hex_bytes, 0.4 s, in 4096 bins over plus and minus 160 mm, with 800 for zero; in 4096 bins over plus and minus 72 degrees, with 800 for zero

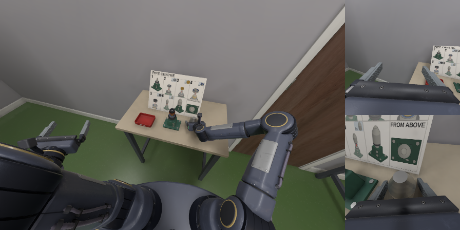R 148 668 529, -9 56 83, 99 0 11, 80. L -412 373 281, -17 7 98, 98 14 16, 110. Base. Head 7 48. Camera 691, 0 75 66, 100 0 0

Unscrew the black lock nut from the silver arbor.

7FC80959E800800800454800800800800800800000800800800800800
